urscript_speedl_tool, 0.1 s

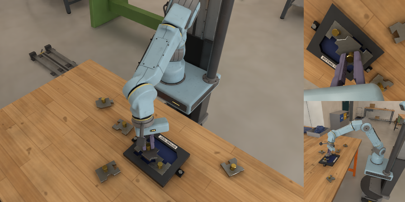R -27 643 418, 7 94 -33, -98 0 -20, 15. Base. Camera 714, -1 72 70, 100 1 0

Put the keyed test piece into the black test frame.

speedl(in_tool([-0.032, 0.008, 0.053, 0.02, 0.03, -0.01]), a=5)
rq_move(255)
set_base([0.000, 0.000, 0.00])
